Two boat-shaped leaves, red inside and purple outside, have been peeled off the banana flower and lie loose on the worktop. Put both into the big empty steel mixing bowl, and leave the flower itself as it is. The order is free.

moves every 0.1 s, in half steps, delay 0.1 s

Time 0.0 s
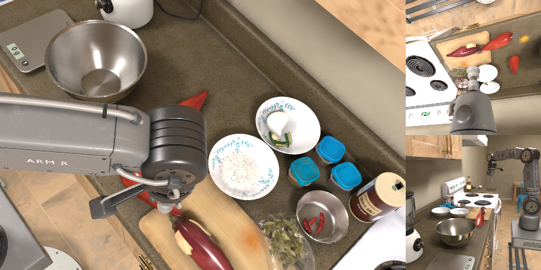C560 R508639300500600500434500575040e421588296

hold
R496514511499500497500
R487536530495500492500
R481556549492500490500
R475570562491500488500
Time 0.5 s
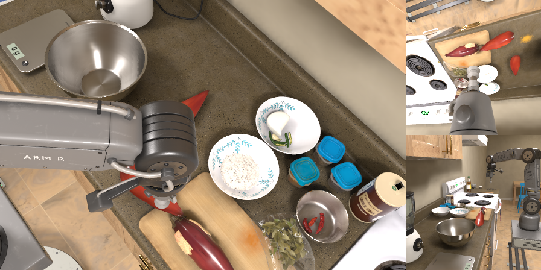C560 R506644304504600498434504575040e419587295

R474578568490500485500
R472578567490500485500
R474578568489500487500
R474580568489500487500
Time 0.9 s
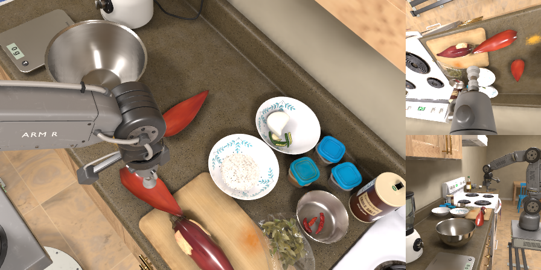C560 R501661319514598490435517574040e415587294

R474578568490500485500
R472578567490500485500
R472580567490500485500
R475580566490500485500
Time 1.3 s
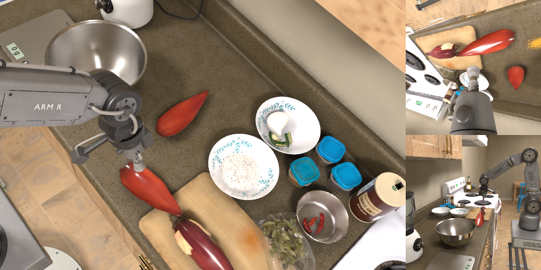C560 R494681336526595481438532572040e420588303

R485578549493500489500
R499572525495500492500
R505552508
R504526500
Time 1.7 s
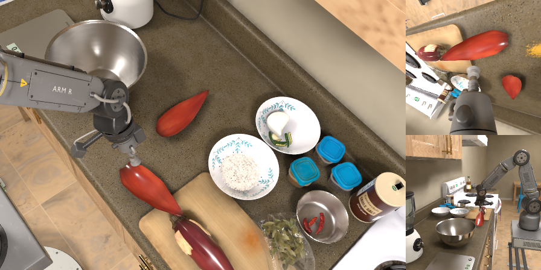C560 R492695343532592477440539570040e425591313

R504510498
hold
R501500498
hold
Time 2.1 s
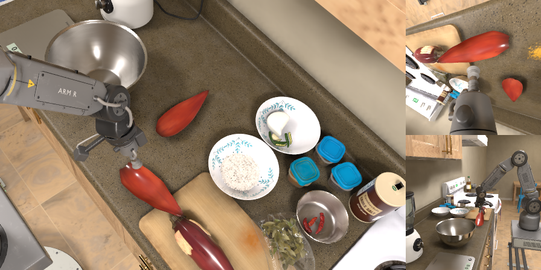C560 R493698343532592477440538570040e427592315

hold
R501504498
R506520494
R513540489
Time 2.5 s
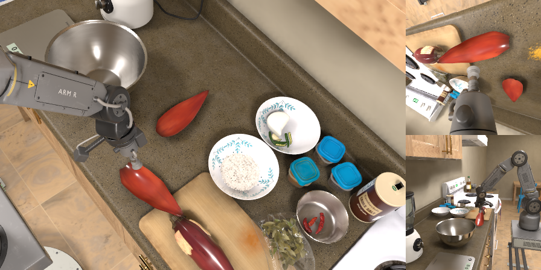C560 R493698342532592477440538570040e427592315

R521560484
R525574482
R525572482
R521560484
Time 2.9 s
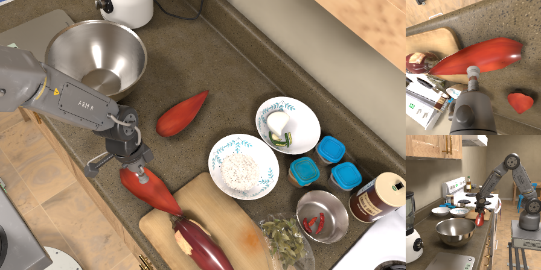C560 R498712339532592477440538570040e435596323

R516544489
R511530493
R508522495
R505516496
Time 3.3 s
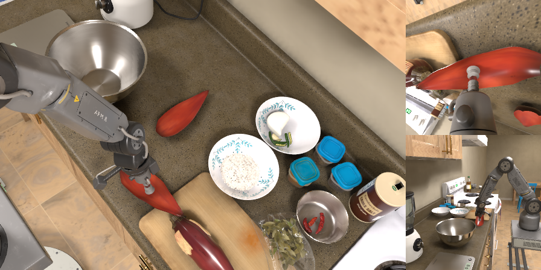C560 R501721336532592477440538570040e441602330

R502510497
R501504498
hold
R500502500500500500460
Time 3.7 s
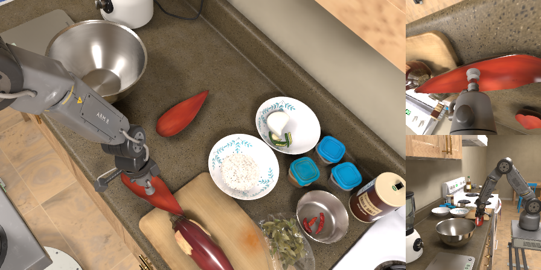C560 R501723336532592477440538570040e442603331

hold
hold
hold
hold
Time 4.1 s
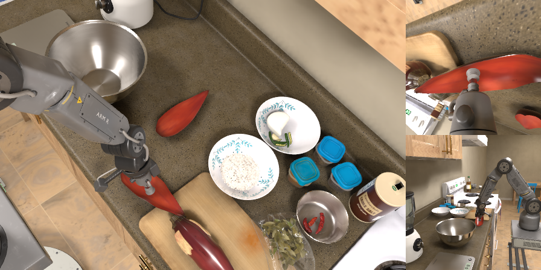C560 R501723336532592477440538570000e442603331

hold
hold
hold
R494476506499502502500
R488450512499504502500
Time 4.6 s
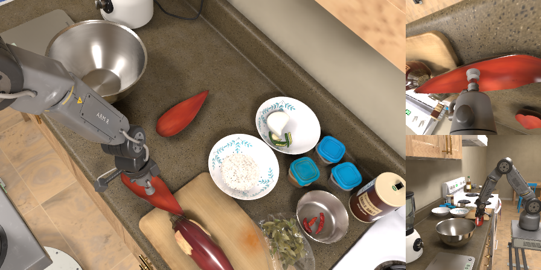C560 R501723336532592478440538570000e442603331

R487426518502508501500
R489410523505514503500
R491402527506518506500
R491402532506520506500
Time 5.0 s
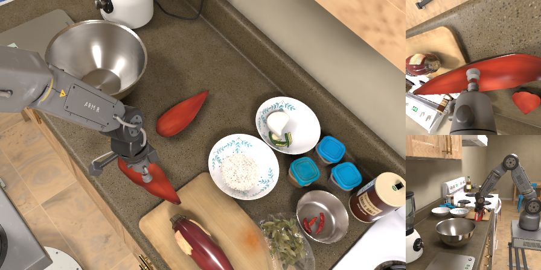C560 R499705341529593477445535576000e433594319

R482414550506522506500
R472428567507524504500
R464454581507524504500
R457478589506522506500
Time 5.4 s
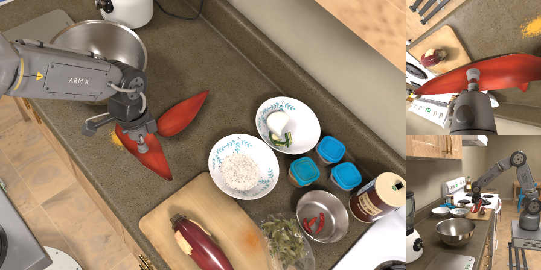C560 R495689351522595477456530585000e429592316

R456492595506520506500
R453498595507520504500
R453500595507520504500
R453502595507520504500
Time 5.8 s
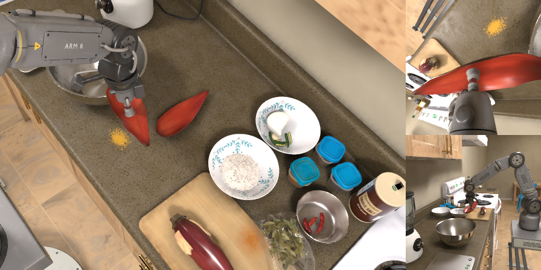C560 R485685371515597479470525592000e429595323

R453502595506520506500
R453500595506520506500
R454500594507520504500
R454500594507520504500
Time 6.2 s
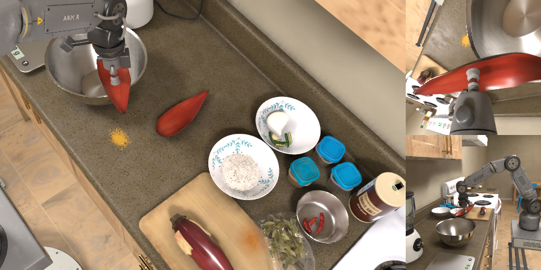C560 R475685392508598481484520597000e430600334

R453500595507520504500
R455504592507518504500
R464516574505514503500
R474526552503510502500
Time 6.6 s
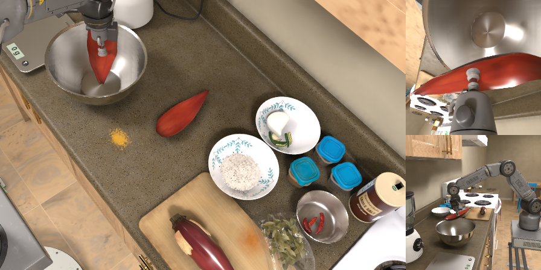C560 R465686413502599485498515599000e429608345

R487522527
R496514507502502501500
hold
R501502498
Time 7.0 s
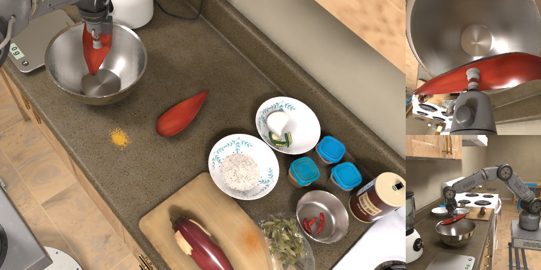C560 R461690420501599486502514599000e430612350

R500502500
hold
hold
hold
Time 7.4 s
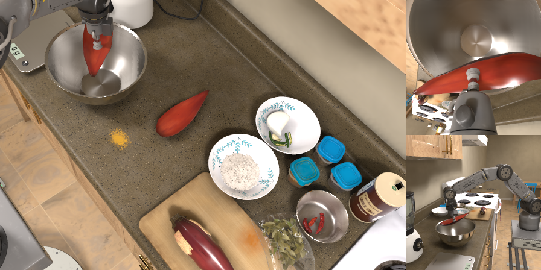C560 R461691420500599486503514599000e430612350

R497526501502500501500
R494554503505500503500
R492576505505498503500
R492582505506498501500
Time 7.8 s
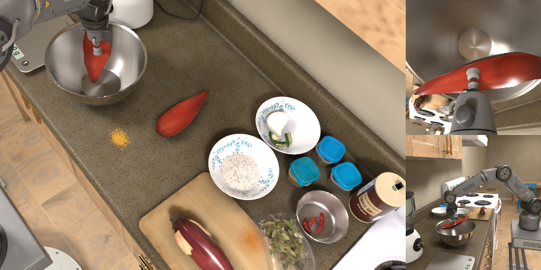C560 R460699420499599488502512599000e430614351

R496570502
R498550499
R498536499
R500526500500500500530
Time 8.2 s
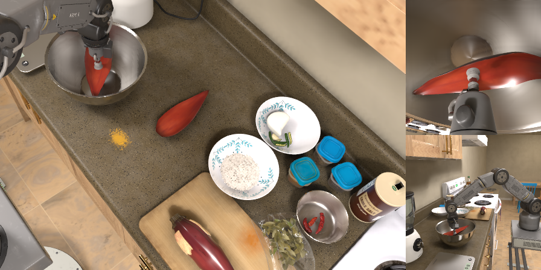C560 R459712421499600491501510600000e432619355

R500514500
hold
hold
hold
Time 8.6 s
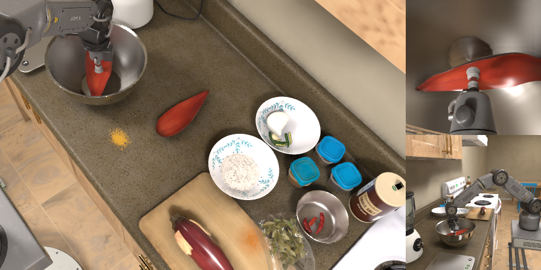C560 R459715421499600490501510600040e432620356

hold
hold
hold
hold
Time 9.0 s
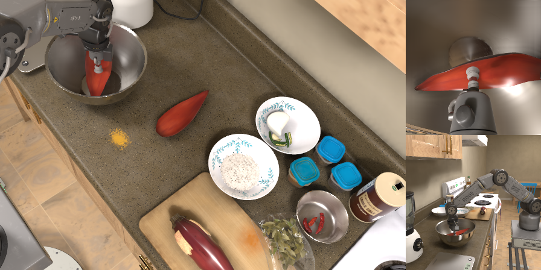C560 R459715421499600490501510600040e432620356

hold
R502478501500502500500
R503450502500504500500
R508424498502512501500
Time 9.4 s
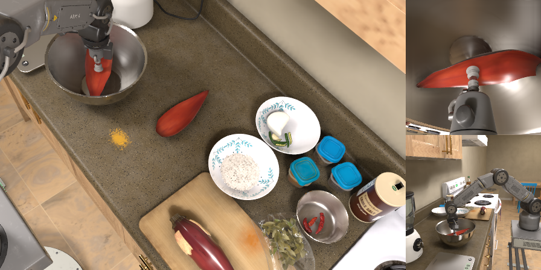C560 R459711421499600491502510600040e432619356

R517410494503520499500
R531410486504526498500
R544418477504528498500
R565444469501530498500
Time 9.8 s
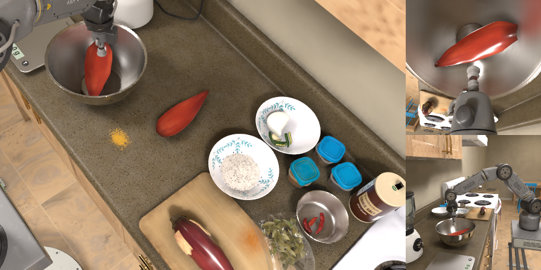C560 R466691418498600494521506598040e431610348

R582474463501530498500
R592494459504528498500
R594502458504526498500
R594504458503526499500
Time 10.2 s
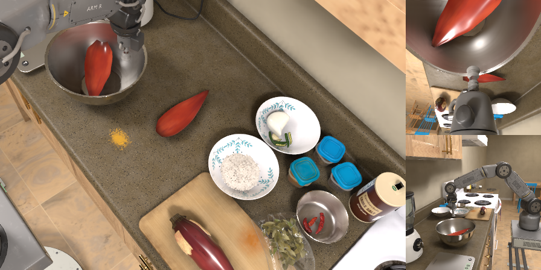C560 R485687409499600496542504591040e437610344

R593506460503526499500
R593504457502526497500
R592506459502526497500
R590516462504526498500
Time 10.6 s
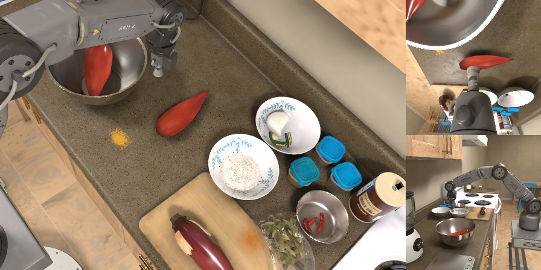C560 R503688401499600498557502582040e444612343

R582530463504522498500
R555544474501514498500
R528554488501508498500
R511540497
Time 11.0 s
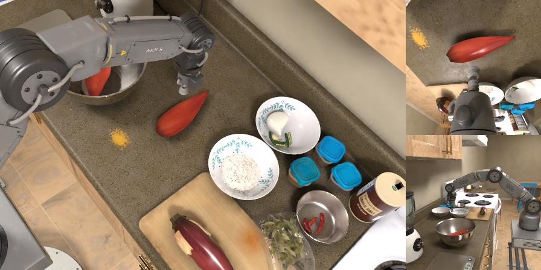C560 R518696394500600500568500573040e452618343

R501520498
R498506499500500500500
hold
R500502500
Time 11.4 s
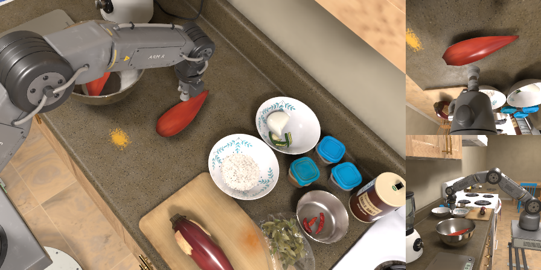C560 R519700394500600500569500572040e454620344

hold
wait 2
R500520500
R500546500
R500568500
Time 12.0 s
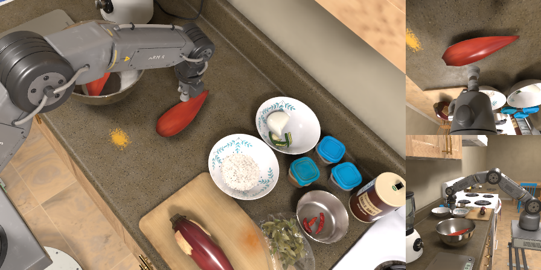C560 R519702394500600500569500572040e454621344

R501578498
R501576498
R500568500
R500548500
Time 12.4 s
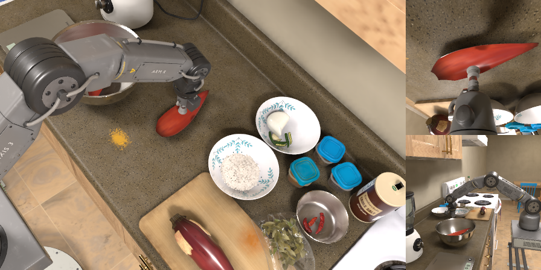C560 R519718394500600500569500572040e457628347

R500532500
R500522500
R500518500
R501510498
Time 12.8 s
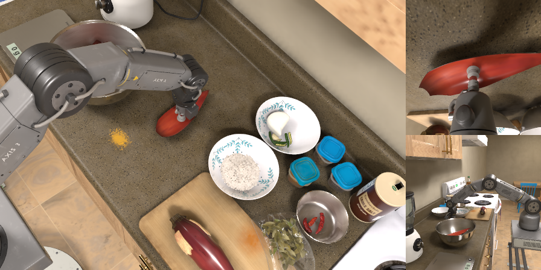C560 R519726394500600500569500573040e459632349

R501504498
R501502498500500500460
hold
hold
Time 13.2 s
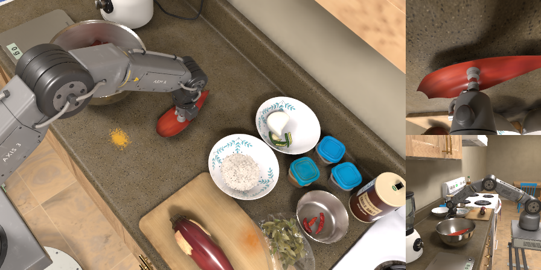C560 R519727394500600500569500573040e459632349

hold
hold
hold
hold
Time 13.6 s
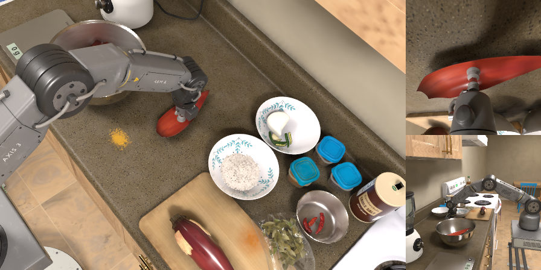C560 R519727394500600500569500573000e459632349

hold
R499478502
R496450502500496500500
R490424506500490500500
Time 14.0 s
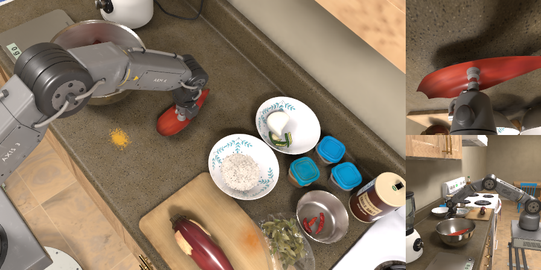C560 R519722394500600500568500573000e458629348

R482412510500484500500
R479404516499478502500
R475400518497476501500
R466406519498474499500
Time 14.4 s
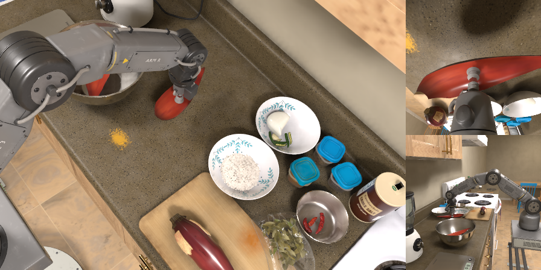C560 R515704396500600500558500581000e454622345

R452414523500472500500
R433432528499470502500
R419454531499472502500
R409476532500474500500
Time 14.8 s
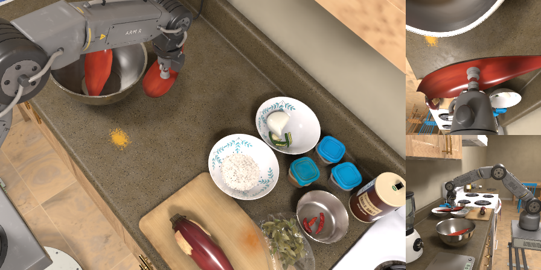C560 R503687402500600499539500592000e446613342

R404490534500474500500
R403498535499474502500
R404500534500476500500
R402500533502476501500
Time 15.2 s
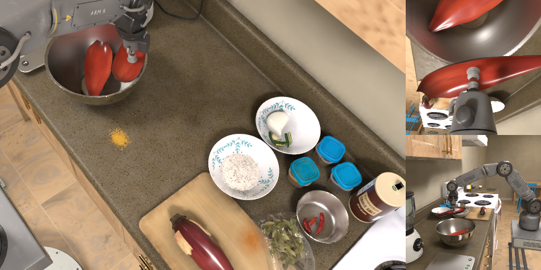C560 R482685409500600499520501598000e436607341

R405500532499478502500
R426514526499482502500
R449526519500486500500
R474522508
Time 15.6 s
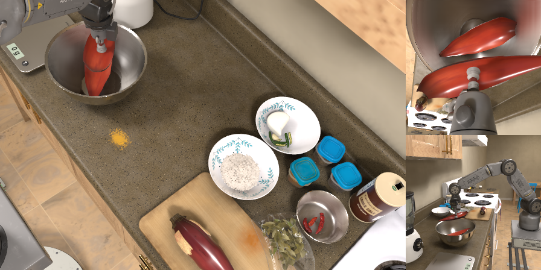C560 R463687415500600499505501600000e429605342

R491514504
R500508500
hold
hold
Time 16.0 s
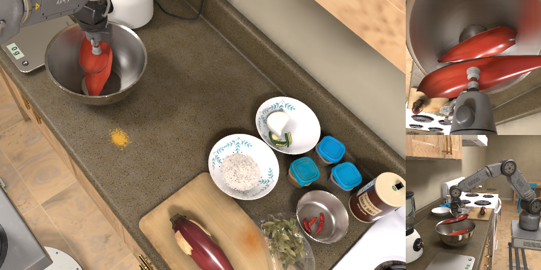C560 R461690416500600499503501600000e429606343

hold
R500524496
R501550494503498499500
R502566497
R502570497
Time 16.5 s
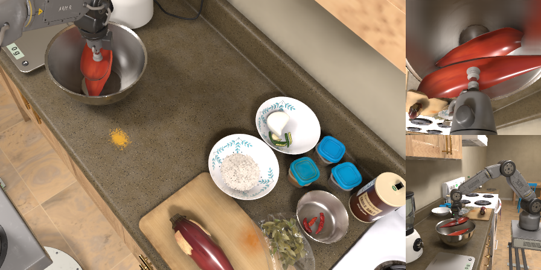C560 R461697415500600500503500600000e429607344

R501560498501500498500
R500542500
R498530499
R500522500500500500530
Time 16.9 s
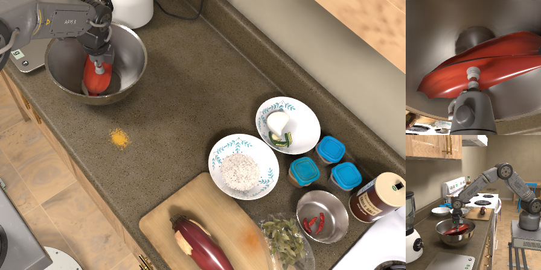C560 R461709415501600501503499600000e431611348

R500512500
R500504500
hold
hold
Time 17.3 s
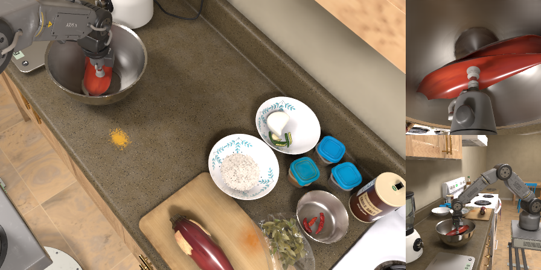C560 R461711415501600501503499600040e431612349

hold
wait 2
R500480500
R500454500
R500432500
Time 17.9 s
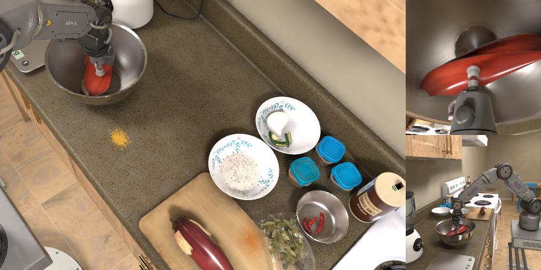C560 R461708415501600501503499600040e431611349

R500418500
R498412496
R495410488
R489414475499500502500
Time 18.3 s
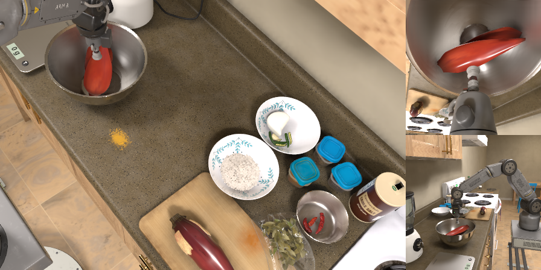C560 R461690414501600501503499600040e428605342

R482420464
R479428457
R478438455
R483454462
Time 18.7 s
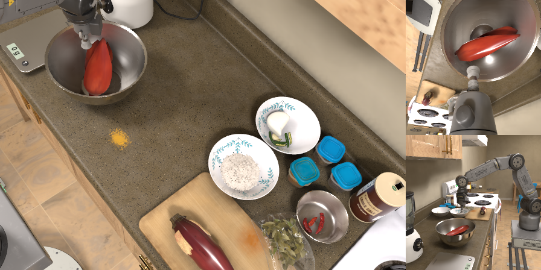C560 R457673406500600501503499600040e424597331

R487468474497500501500
R494484490
hold
R500500500
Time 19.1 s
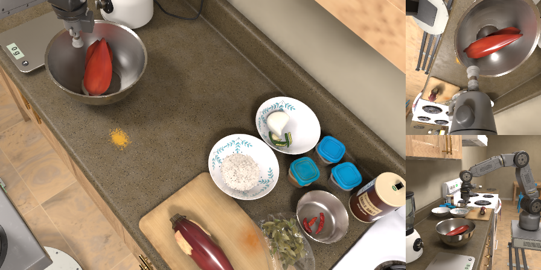C560 R455667401500600500502500600040e421594324

hold
hold
hold
hold
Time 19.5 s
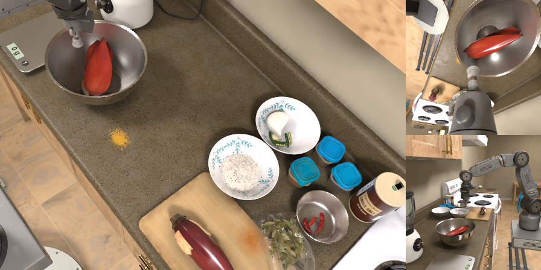C560 R455667401500600500503500600040e421594325

hold
hold
hold
hold
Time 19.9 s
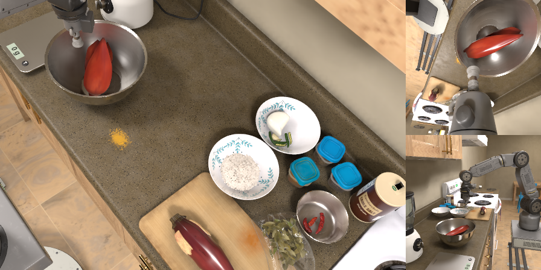C560 R455667401500600500503500600040e421594325

done
